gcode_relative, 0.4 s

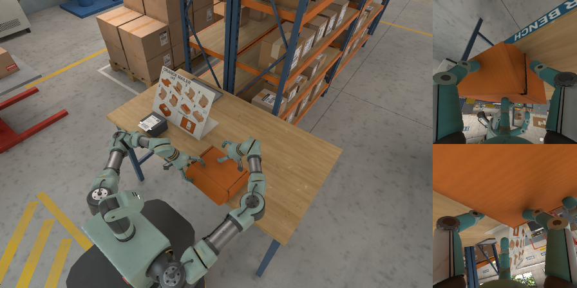R 630 36 896, 2 62 -78, -47 69 54, 72, tips 0 -45 147, 35 23 146, -39 22 147. L 468 111 864, 39 -41 -83, 20 91 -36, 96, tips 0 56 147, 49 -28 146, -49 -28 146. Base. Camera -33 -445 1952, 50 41 -76, 65 -76 1

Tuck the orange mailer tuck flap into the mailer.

T1 G91 G1 X0.3 Y0.5 Z-0.4 A0.0 B0.0 C0.0 S77.2
T1 M100 (index) 2.2 0.1 0.5
T2 G91 G1 X-12.8 Y9.9 Z36.4 A3.8 B1.2 C-2.5 S74.3
T2 M100 (thumb) 0.0 -8.1 0.1
T2 M100 (index) -9.7 3.7 0.0
T2 M100 (middle) 11.0 5.8 0.0
